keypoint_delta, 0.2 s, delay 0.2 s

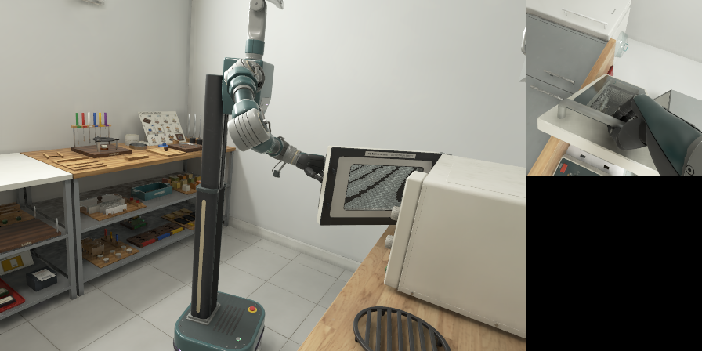R 259 302 1120, 51 38 -78, 84 0 55, 0, tips 16 47 121, 21 54 124, 5 46 123, -12 47 121, -27 52 109. Base. Camera 1368, 3 26 97, 100 -10 0

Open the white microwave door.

R509500599496501498496501497t504530482i499481491m500496497r500501501l499500500 B500500500
